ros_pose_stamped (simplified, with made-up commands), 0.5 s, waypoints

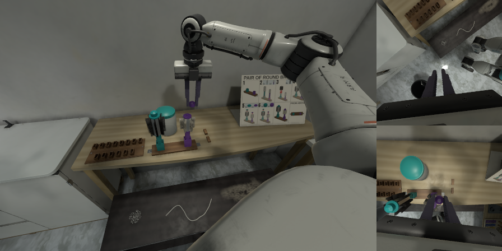R 528 -347 240, 8 -6 -99, -55 -84 1, 26. L 441 268 268, 6 -8 -100, -81 -59 0, 15. Base. Head -35 40. Camera 139 -49 524, 62 -44 -64, -58 -81 0
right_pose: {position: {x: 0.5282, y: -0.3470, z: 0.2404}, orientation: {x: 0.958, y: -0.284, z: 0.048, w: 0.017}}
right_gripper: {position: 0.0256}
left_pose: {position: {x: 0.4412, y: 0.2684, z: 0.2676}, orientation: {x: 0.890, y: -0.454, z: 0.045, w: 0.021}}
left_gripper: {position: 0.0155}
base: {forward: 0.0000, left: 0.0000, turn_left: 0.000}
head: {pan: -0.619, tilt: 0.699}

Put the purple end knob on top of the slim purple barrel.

right_pose: {position: {x: 0.5398, y: -0.3289, z: 0.2310}, orientation: {x: 0.961, y: -0.271, z: 0.050, w: 0.013}}
right_gripper: {position: 0.0001}
left_pose: {position: {x: 0.4412, y: 0.2684, z: 0.2675}, orientation: {x: 0.890, y: -0.454, z: 0.045, w: 0.021}}
base: {forward: 0.0000, left: 0.0001, turn_left: 0.000}
